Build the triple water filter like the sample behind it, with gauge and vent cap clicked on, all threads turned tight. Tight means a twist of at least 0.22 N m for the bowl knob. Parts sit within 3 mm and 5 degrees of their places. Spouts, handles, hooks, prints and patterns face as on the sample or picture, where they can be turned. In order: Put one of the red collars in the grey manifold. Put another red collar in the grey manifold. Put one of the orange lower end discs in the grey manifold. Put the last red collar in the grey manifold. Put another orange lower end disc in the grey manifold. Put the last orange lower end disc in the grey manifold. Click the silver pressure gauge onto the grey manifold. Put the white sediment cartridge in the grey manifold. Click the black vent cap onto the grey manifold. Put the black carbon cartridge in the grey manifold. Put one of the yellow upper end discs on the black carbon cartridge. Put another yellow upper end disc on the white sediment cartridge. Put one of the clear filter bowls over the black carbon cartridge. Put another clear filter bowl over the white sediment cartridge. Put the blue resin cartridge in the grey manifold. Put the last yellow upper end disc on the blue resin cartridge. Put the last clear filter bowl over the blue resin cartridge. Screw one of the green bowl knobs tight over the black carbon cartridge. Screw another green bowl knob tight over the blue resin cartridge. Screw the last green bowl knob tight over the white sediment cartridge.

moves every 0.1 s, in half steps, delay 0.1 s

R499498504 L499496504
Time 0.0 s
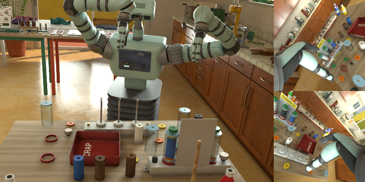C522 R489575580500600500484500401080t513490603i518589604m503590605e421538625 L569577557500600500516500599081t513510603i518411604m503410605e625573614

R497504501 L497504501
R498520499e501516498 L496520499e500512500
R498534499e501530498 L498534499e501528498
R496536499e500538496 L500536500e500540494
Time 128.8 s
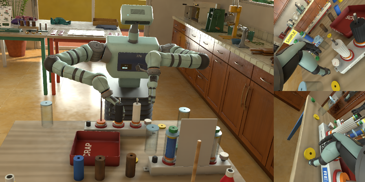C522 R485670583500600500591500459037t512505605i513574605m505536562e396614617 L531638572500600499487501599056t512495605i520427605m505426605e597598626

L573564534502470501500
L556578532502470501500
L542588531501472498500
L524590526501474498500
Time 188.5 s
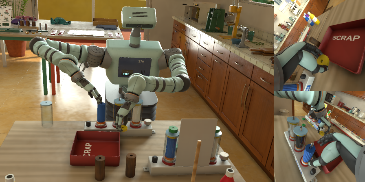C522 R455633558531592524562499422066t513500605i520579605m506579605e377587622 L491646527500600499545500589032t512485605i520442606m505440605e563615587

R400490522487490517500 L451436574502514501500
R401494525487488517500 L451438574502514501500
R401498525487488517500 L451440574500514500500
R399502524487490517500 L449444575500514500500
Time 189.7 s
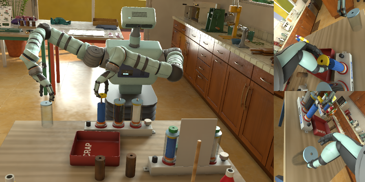C522 R399642569500600500577500437070t513498605i520581605m506581605e376577652 L468628558500600500563500578033t512486605i520441606m505440605e553605587

Lt502481496
hold
R504496501
hold
L502498501
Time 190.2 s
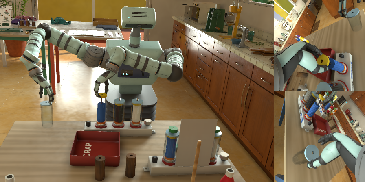C522 R399643569500600500577500437070t513498605i520581605m506581605e376577652 L468628558500600500563500578033t512486604i520441606m505440605e553605587

L503498499
L502498501
hold
hold
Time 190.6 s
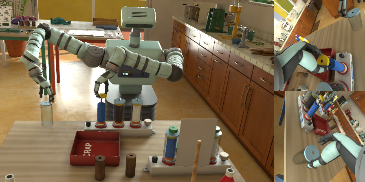C522 R399643569500600500577500437070t513498605i520581605m506581605e376577652 L468628558500600500563500578033t512486604i520441606m505440605e553605587

hold
L499498504
L496498505
L499502504
L501506503
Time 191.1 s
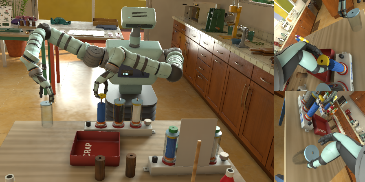C522 R399643569500600500577500437070t513498605i520581605m506581605e376577652 L467629558500600500563500578033t512486604i520441606m505440605e553605587

L503508503
L503508503
hold
hold
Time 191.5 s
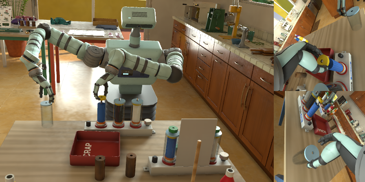C522 R399643569500600500577500437070t513498605i520581605m506581605e376577652 L467631558500600500563500578033t512486604i520441606m505440605e553607587

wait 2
R501512503 L501512503
R501528503t500502500i500497500m500497500 L501528503
R502532501t500504500i500495500m500495500 L501528503
R502526501t500504500 L501520503t501486497i499509498m500506498
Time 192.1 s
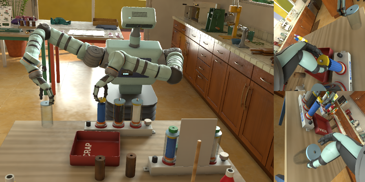C522 R399647569500600500577500437067t513499605i520579605m506579605e376578650 L467635558500600500563500578033t512486604i520441606m505440605e553610587

R501514503t500504500i500495500m500495500 L503510503t500495499i500503499m500502499
Rt500504500i500495500m500495500 L503500503t500501500i500499500m500499500
Rt500504500i500495500m500495500 Lt500501500i500498500m500498500
Rt500504500i500495500m500495500 Lt500501500i500498500m500498500
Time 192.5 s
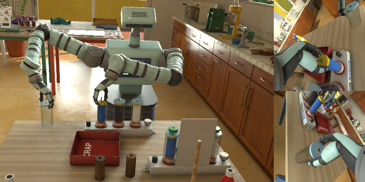C522 R399650569500600500577500437056t513504605i520573605m506573605e375578649 L467638558500600500563500578036t512488604i520440606m505439605e554611587

Rt500504500i500495500m500495500 Lt500502500i500498500m500497500
Rt500504500i500495500m500495500 Lt500505500i499493500m500495500
Rt500505500i499498500m500498500 Lt501509500i499487499m500490500
Rt500515499i499494500m500494499 Lt501506500m501491500
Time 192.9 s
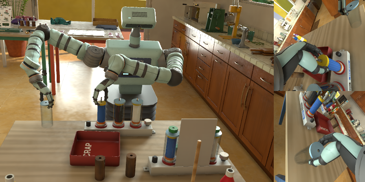C522 R399650569500600500577500437051t513506605i520569605m506569605e375578649 L467638558500600500563500578043t512491604i520435606m505435605e554611587

Rt501524497i499490499m499490498
Rt501525496i499488498m499489497 Li500498500
Rt502526496i499486498m500486497
Lm500499500
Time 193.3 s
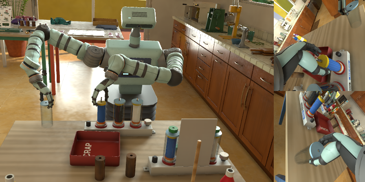C522 R399650569500600500577500437048t513508605i520569605m505569605e375578649 L467638558500600500563500578057t513496604i520426605m505427605e554611587

Lt500499500
Rt502526495
hold
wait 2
L501492503
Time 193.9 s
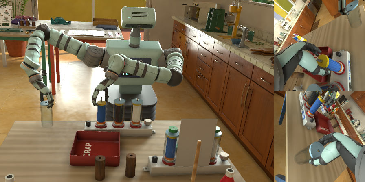C522 R399650569500600500577500437048t513508605i521568605m505569605e375578649 L467638558500600500563500578056t513495604i520426605m505426605e554611587

L501474496500498500500
R503492503 L506454485500494500500t500497500i500503500m500503500
R507472503500498500500 L527454461500484500500t500496500i500501500m500501500
R515452499 L554466441500474500500t500488500i500505500m500505500
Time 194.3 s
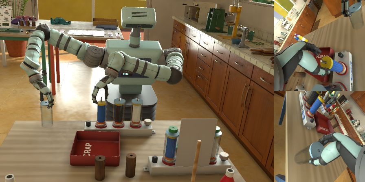C522 R399649569500600500578500437048t513508605i521568605m505569605e376578650 L468631555501600500560499580054t513494604i520427605m505428605e554606587

R538434495500494500500 L576486441499472502500t500499500i501500500m500501500
R559426492500492500500 L590504448497472501500t500491500i500506500m500506500
R570428490500492500500 L597516457498470499500t500503500i500501500m500501500
R574430489498492499500 L596524466500470500500t500503500
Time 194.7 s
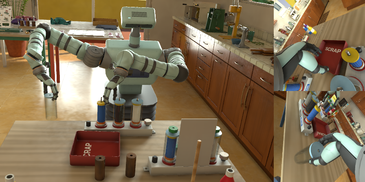C522 R409635567500600500580500440048t513508605i521568605m505569605e376577649 L485630543500600500541500591043t513487605i520431605m505431605e566606587

R576432490498492499500 L594528471500472500500m500498500
R576436490500490500500 L593532473501472498500m500499500
R579436489501490498500 L595534476501472498500
R581438490501492498500 L596536476500470500500
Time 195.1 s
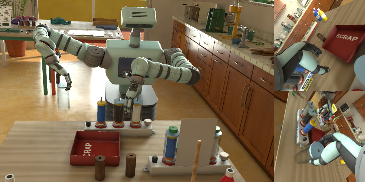C522 R425621565499600500584501446048t513508605i521568605m505569605e376579640 L506638536500600500520500598048t513491605i520431605m505431605e580610589

R581440490498492499500 L595538480500470500500
R581440490498492499500 L594540482501472498500
R583442488501492498500 L593542486499472497500
R585446489501492498500e529510406 L594546488498472499500
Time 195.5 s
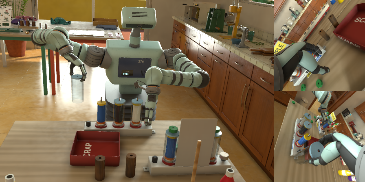C522 R443608562499600500587501452048t513508605i521568605m505569605e378583623 L527647531500600500497500600048t513491605i520431605m505431605e592614594

R588450488498492499500 L593548492500472500500
R587456490498492499500 L591548498500472500500
R574486491500492500500 L584552504500472500500
R555514495501494498500 L571554510500474500500
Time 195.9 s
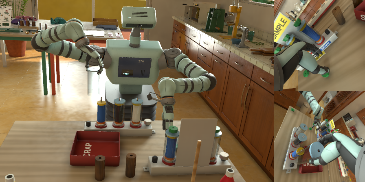C522 R462599559499600500590501457048t513508605i521568605m505569605e387583605 L548659529500600500475500597048t513491605i520431605m505431605e602620600

R529528498 L544546514501482498500
R506532502 L518532515501490498500
R497520503 L505516510
hold
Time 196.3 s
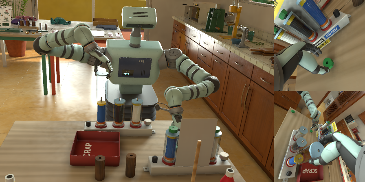C522 R468606558500600500591500459048t513508605i521568605m505569605e387586603 L556668532500600500464500593048t513491605i520431605m505431605e605624603

R501496503
L502496501
R501500503
R501518503
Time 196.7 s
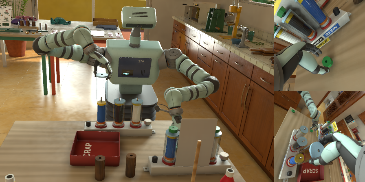C522 R468606558500600500591500459048t513508605i521568605m505569605e387586603 L556669532500600501464500593048t513491605i520431605m505431605e605624603

R502538501
R499554502
R499564502
R501566503
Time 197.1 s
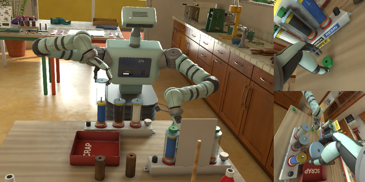C522 R468616558500600500591500459048t513508605i521568605m505569605e385590604 L556669532500600501464500593048t513491605i520431605m505431605e605624603

R501564503
R501550503
R500534504
R501516503
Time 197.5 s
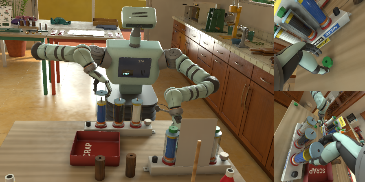C522 R468630558500600500591500459048t513508605i521568605m505569605e384594605 L556669532500600501464500593048t513491605i520431605m505431605e605623603

hold
R501496503
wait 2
R500498504
R500500504
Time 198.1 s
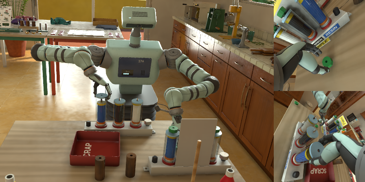C522 R468632558500600500591500459048t513508605i521568605m505569605e384594605 L556669532500600501464500593048t513491605i520431605m505431605e605623603

R501502503
R501506503
R501506503
R501506503e501496498
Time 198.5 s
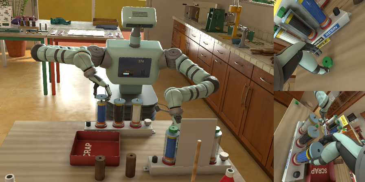C522 R468633558500600500591500459048t513508605i521568605m505569605e384595605 L556669532500600501464500593048t513491605i520431605m505431605e605624603

R501506503e503496497
R501506503e501506496
R501506503
R499506502t503526496i497486498
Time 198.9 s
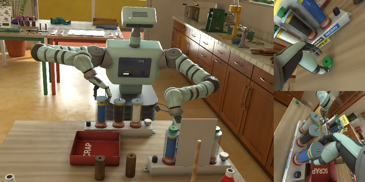C522 R468636558500600500591500459048t513508605i521568605m505569605e384595605 L556668532500600500464500593048t513491605i520431605m505431605e605623603

hold
R501498503
hold
hold
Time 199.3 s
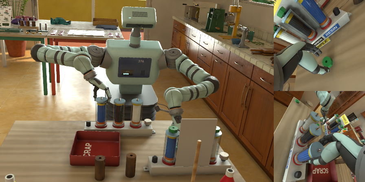C522 R468636558500600500591500459048t514508605i519568605m505568605e384595605 L556669532500600501464500593048t513491605i520431605m505431605e605624603

R501504503t500527495 L499512502
R501510503t500520497i499490499m500491498 L500526500t500497500i500503500m500503500
R501506503t500507500i500497500m500497500 L500530500t500495500i500505500m500505500
Rt500499500i500501500m500501500 L501528503t500495500
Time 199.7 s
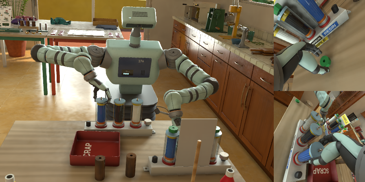C522 R468637558500600500591500459049t514507605i520569605m505569605e384596605 L556673532500600501464500593044t513489605i520433605m505433605e604626603

Rt501499500i500501500m500501500 L502514501t500495500i500505500m500505500
Rt501499500i500502500m500502500 Lt500496500i500505500m500505500
R499500502t501498500i500503500m500502500 Lt500496500i500505500m500505500
Rt500495500i500506500m500506500 L500496504t500496500i500505500m500505500
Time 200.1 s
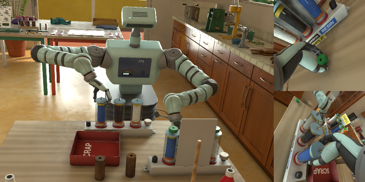C522 R468638558500600500591500459054t515505605i520571605m505571605e384596605 L556676531500600501464500593033t513484605i520439605m505439605e604627603

Rt499492500i500510500m500510500 Lt500496500i500505500m500505500
R501492503t498494500i500508500 Lt500499500i500501500m500501500
R501476503 Lt501490498i500504499m500503499
R499456502t499503500i500497500m500496500 Lt501480495i499508498m500507497
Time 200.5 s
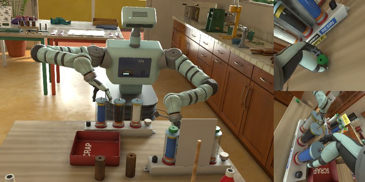C522 R468636558500600500591500459070t513497605i520580605m505580605e384595605 L556676532500600500464500593030t513483605i520441606m505441605e604627603

R495440496500512500500t499509500i500490500m500490500 Lt502475492i499511497m499511496
R488434487500524500500t500502500i500499500m500499500 L501492503i499512497
R478436479499528502500t500511500i500495500m500496499 L499472502t502476493i498514496m500512496
R468440471499530502500t500502500m500496500 L494446504
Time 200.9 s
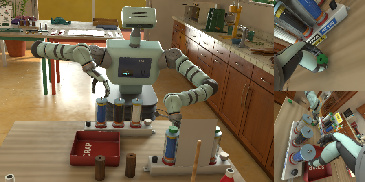C522 R465623555500600500584500446059t513503605i520575606m505575605e384590606 L556673531500600500464500593027t513481604i520441605m505442605e604626603

R463448463498532499500t500503500m500495500 L483424511m500512496
R460456459498532499500t500501500i500499500m500499500 L468410516
R457474460500528500500t500512499i500495500m500495499 L454410521
R463492463500526500500t500500499i500498500m500499500 L443416528500500500500
